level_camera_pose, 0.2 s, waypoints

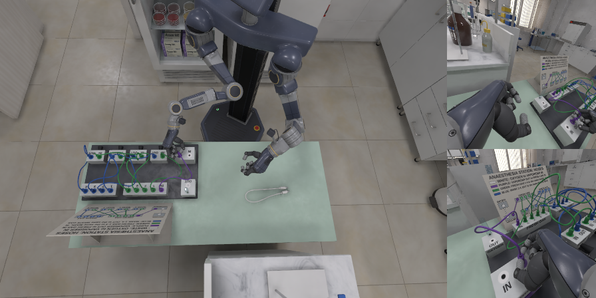R -176 1118 392, 45 73 -51, -75 -1 -66, 3, tips 18 33 107, 20 57 109, 6 45 63, -10 43 56, -22 42 51. L 120 962 304, -75 64 17, 22 0 98, 14, tips 18 -26 106, 17 -67 108, 7 -43 74, -10 -40 66, -21 -39 60. Base. Camera 1963, 4 93 36, 100 -4 0
R456780348545573449425499434003t500500500i500500500m500500500r500500500l500500500 L530740326425564517522500598014t500500500i500500500m500500500r500500500l500500500 B500500500

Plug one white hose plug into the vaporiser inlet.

R456780349545573449425499434000t502519489i503482488m500500501r499499500 Lr500500499l500500499
